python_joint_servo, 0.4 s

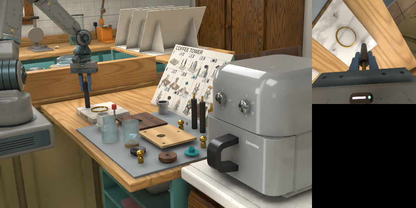R joints -69 29 -45 121 31 42 129, 415 217 1006, 0 0 -100, -82 58 0, 21. Torso joints 598. Base. Camera -154 -1482 1422, 46 85 -27, 87 -48 -5
arm.servo_j([-1.200, 0.500, -0.787, 2.120, 0.536, 0.729, 2.248])
arm.gripper.move(0.021)
torso.move(0.598)
base.move(0.000, 0.000, 0.000)

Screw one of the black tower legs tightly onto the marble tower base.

arm.servo_j([-1.132, 0.474, -0.698, 2.120, 0.469, 0.705, 1.975])
arm.gripper.move(0.036)
